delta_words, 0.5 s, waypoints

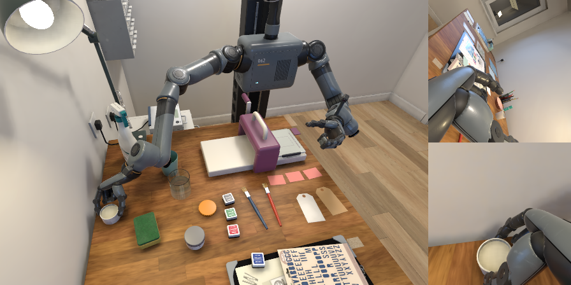R -339 667 413, -5 78 -62, -98 8 18, 32, tips 16 13 123, 26 78 125, 6 45 64, -14 43 57. L 337 486 580, -92 -20 -33, -30 -15 94, 51, tips 17 0 123, 28 -92 125, 6 -43 75, -13 -40 67. Camera 1446, 0 67 74, 100 0 0

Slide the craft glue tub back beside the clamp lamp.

R right 1 near 1 open 3t500497500i500503500m500500500r500500500 L right 0 open 1t500501500i500500500m500500500r500500499
